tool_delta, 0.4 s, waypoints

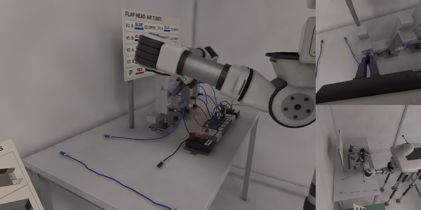R 80 234 988, -55 76 34, 53 0 85, 10. Base. Camera 1300, 0 28 96, 100 -1 0

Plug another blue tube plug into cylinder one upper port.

R510500508500501500490 B500500500
